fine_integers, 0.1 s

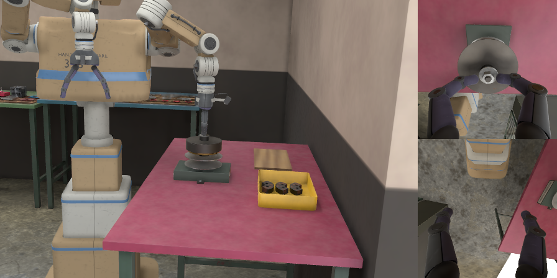R 284 7 280, 0 0 -100, 0 100 0, 126, tips 0 -74 146, 0 74 147. L 304 409 150, 0 0 -100, 99 -11 0, 29, tips 0 23 130, 0 -23 130. Base. Camera 1871 270 513, -97 10 -23, 9 100 3
28389,740,28004,2,-31398,27,12610,0,-7438,14612,0,7362,14674,30405,40912,15024,23416,20923,-37,2900,0,2294,12990,0,-2266,13008,0,0,0

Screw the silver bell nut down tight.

28395,699,27994,0,-31388,30,12610,0,-7436,14613,0,7360,14675,30413,40801,15065,17431,26118,-50,2905,0,2329,12978,0,-2277,13000,-21,16,-1
